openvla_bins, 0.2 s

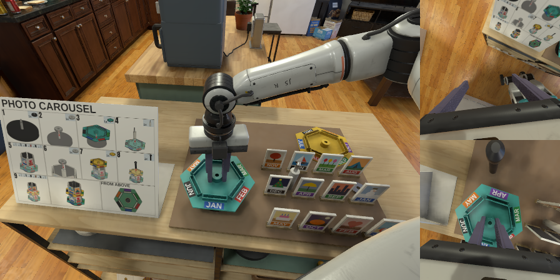R 19 99 569, 0 72 69, 100 -4 4, 27. L -472 86 163, 0 72 69, 90 -30 32, 128. Base. Head -26 44. Camera 1350, 0 -72 -69

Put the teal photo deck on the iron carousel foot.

128 136 136 128 128 128 0 128 128 128 128 128 128 255 128 128 128 128 128
